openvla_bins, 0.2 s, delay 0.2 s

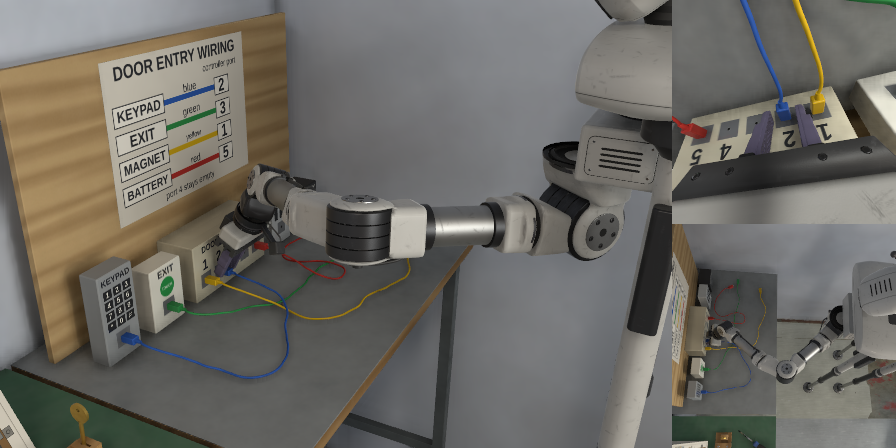R -224 86 1396, -43 72 54, -46 35 -82, 32. Base. Camera 692, 0 -92 -40

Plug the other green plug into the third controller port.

132 120 125 128 131 130 74 128 128 128
